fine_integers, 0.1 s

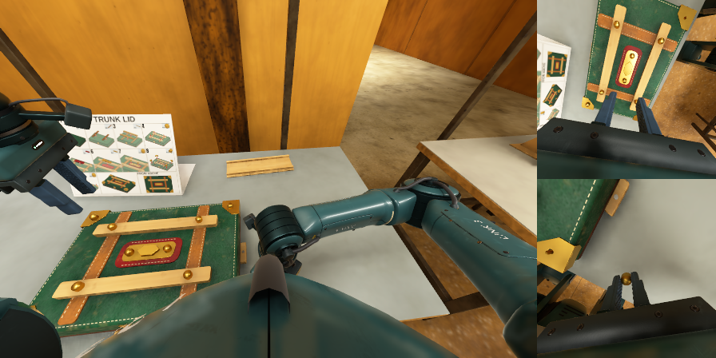R 247 -20 93, 0 -3 -100, 80 -60 2, 18. L 308 333 304, 0 0 -100, -98 -17 0, 35. Base. Head 0 45. Camera 111 0 548, 71 0 -71, 0 -100 0
24721,-2000,9297,27842,14019,-204,1762,30816,33265,30427,-24051,20187,-78,3500,0,0,0,16,7866

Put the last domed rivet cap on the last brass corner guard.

22512,4186,10398,28155,13566,-150,28,30801,33272,30400,-24058,20195,-89,3500,-4,-7,2,-6,7866
